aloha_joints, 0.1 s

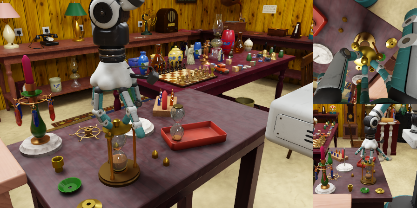R joints -38 31 103 0 46 -28, 481 329 160, 0 0 -100, 41 91 0, 30, tips 0 -23 146, 113 -37 129, 13 18 147, -14 19 146, -113 -37 129. Torso joints 718. Camera -24 628 433, 71 -60 -37, -65 -76 0
[-0.661, 0.543, 1.802, 0.006, 0.795, -0.488, 0.19, 0.000, -0.023, 0.146, 0.113, -0.037, 0.129, 0.013, 0.018, 0.147, -0.014, 0.019, 0.146, -0.113, -0.037, 0.129, 0.718]

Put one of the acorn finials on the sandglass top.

[-0.661, 0.532, 1.804, 0.001, 0.802, -0.479, 0.19, 0.000, -0.023, 0.146, 0.113, -0.037, 0.129, 0.014, 0.019, 0.147, -0.014, 0.019, 0.146, -0.113, -0.037, 0.129, 0.718]
